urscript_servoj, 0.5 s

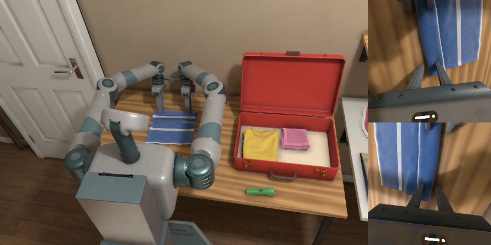R joints 92 8 -106 49 112 -93 -49, 704 -76 788, -29 0 -96, 96 -2 -29, 39. L joints 94 8 -113 49 118 -90 -54, 705 93 789, -30 1 -95, -95 2 30, 39. Torso joints 574. Base. Camera -578 -393 2050, 67 19 -72, 15 -98 -11
servoj([1.6034, 0.1324, -1.8486, 0.8545, 1.9621, -1.6153, -0.8632]) # right
rq_move(177) # right
servoj([1.6485, 0.1367, -1.9731, 0.8567, 2.0631, -1.5755, -0.9485]) # left
rq_move(177) # left
set_torso([0.574])
set_base([0.000, 0.000, 0.0000])

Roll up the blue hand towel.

servoj([1.5956, 0.1384, -1.8486, 0.8711, 1.9562, -1.6040, -0.8537]) # right
servoj([1.6347, 0.1435, -1.9731, 0.8751, 2.0528, -1.5574, -0.9383]) # left
